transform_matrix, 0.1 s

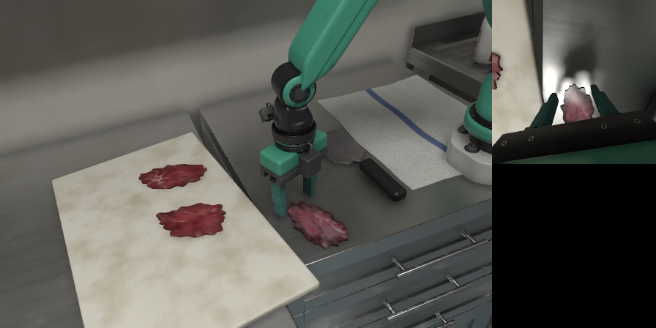R 315 259 25, 0 0 -100, -41 -91 0, 62. Camera 129 760 507, 39 -70 -60, -90 -42 -9
matrix: 0.914 -0.406 0.003 0.315 -0.406 -0.914 0.002 0.259 0.002 -0.003 -1.000 0.025; gripper: 0.062

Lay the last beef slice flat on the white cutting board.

matrix: 0.914 -0.405 0.003 0.315 -0.405 -0.914 0.002 0.259 0.002 -0.003 -1.000 0.013
